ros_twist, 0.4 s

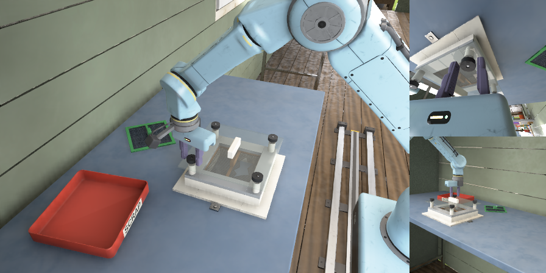R 612 8 98, 0 0 -100, 97 -24 0, 35. Base. Camera 337 546 585, 31 -75 -58, -92 -38 0

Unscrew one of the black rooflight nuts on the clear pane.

twist: {linear: {x: -0.016, y: -0.015, z: 0.001}, angular: {x: 0.00, y: 0.02, z: -1.41}}
gripper: {position: 0.001}
cmd_vel: {linear: {x: 0.000, y: 0.000}, angular: {z: 0.000}}
